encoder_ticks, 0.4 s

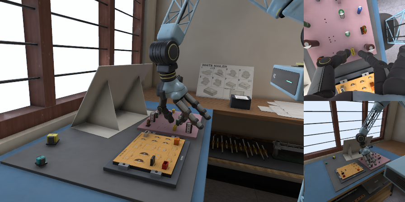R joints 20 49 40 125 -62 50 -97, 516 47 71, -17 -27 -95, -96 27 9, 20, tips 0 -23 176, 30 124 157, 0 21 178, -30 120 161. Torso joints 596. Base. Camera 346 827 330, 33 -92 -23, -94 -35 6
2275,2611,2503,3466,1346,2621,948,20,0,-23,176,30,124,157,0,21,178,-30,120,161,596,0,0,2048

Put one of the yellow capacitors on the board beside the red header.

2264,2624,2487,3461,1329,2612,967,21,0,-23,176,30,125,157,0,21,178,-30,122,159,596,0,0,2048
